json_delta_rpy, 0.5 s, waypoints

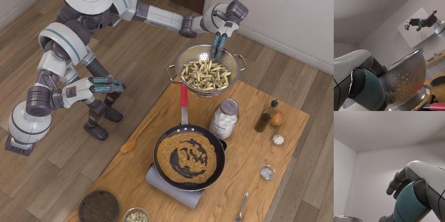R 598 -404 562, 53 72 -44, 60 4 80, 52, tips 21 22 153, 30 94 154, 6 95 154. L 779 103 357, 13 -70 -70, -11 69 -71, 0, tips 23 -50 152, 32 -67 153, 6 -68 154. Camera 1063 -870 1479, -24 45 -86, 85 52 4

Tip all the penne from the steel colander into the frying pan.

{"right": {"position": {"x": 35.0, "y": -12.0, "z": -44.3}, "rotation": {"roll": -14.9, "pitch": -5.1, "yaw": 15.7}, "thumb": {"thumb_x": -0.3, "thumb_y": 0.0, "thumb_z": -0.1}, "index": {"index_x": 0.0, "index_y": -0.2, "index_z": 0.4}, "middle": {"middle_x": -0.1, "middle_y": 0.4, "middle_z": 0.1}}, "left": {"position": {"x": -9.9, "y": -119.1, "z": -4.2}, "rotation": {"roll": -2.0, "pitch": -0.1, "yaw": -4.7}, "thumb": {"thumb_x": 5.8, "thumb_y": -32.4, "thumb_z": -15.9}, "index": {"index_x": -2.1, "index_y": 14.8, "index_z": -5.9}, "middle": {"middle_x": 0.8, "middle_y": 14.1, "middle_z": -7.8}}}
